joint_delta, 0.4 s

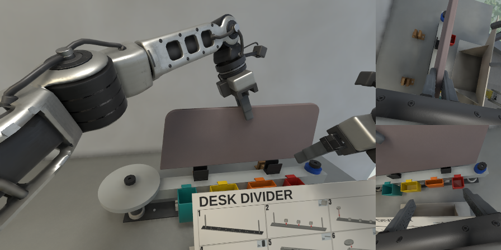R joints 112 72 -89 124 -91 76 34, 440 -247 1065, 53 20 -82, 35 -94 0, 99. L joints 110 -8 -91 35 -62 83 -31, 554 -108 1104, 9 -42 -90, -98 -22 1, 12. Torso joints 364. Base. Head 6 26. Camera 132 9 1268, 89 9 -44, 10 -99 0

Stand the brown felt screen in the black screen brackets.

R500501500500500500500500 L499493500494499499500495 B500500500 E500500
